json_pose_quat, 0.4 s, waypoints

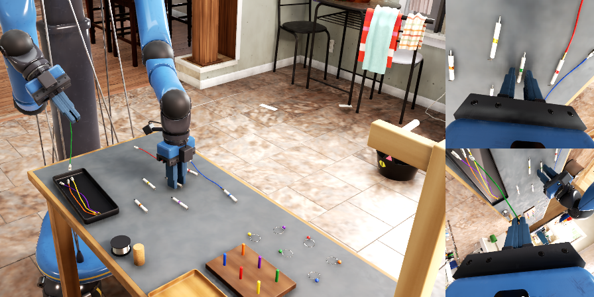R 486 -252 210, 70 25 -67, 4 92 39, 3. L 621 -44 13, 0 0 -100, -16 99 0, 22. Camera 1544 -678 719, -67 57 -48, 64 77 3
{"right": {"position": [0.486, -0.252, 0.210], "rotation": [0.366, 0.093, 0.909, 0.178], "gripper": 0.003}, "left": {"position": [0.621, -0.044, 0.013], "rotation": [0.002, 0.081, -0.997, 0.001], "gripper": 0.022}}

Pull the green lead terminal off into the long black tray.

{"right": {"position": [0.505, -0.266, 0.170], "rotation": [0.368, 0.101, 0.909, 0.166], "gripper": 0.000}, "left": {"position": [0.637, -0.037, 0.060], "rotation": [-0.029, 0.068, -0.997, 0.006]}}
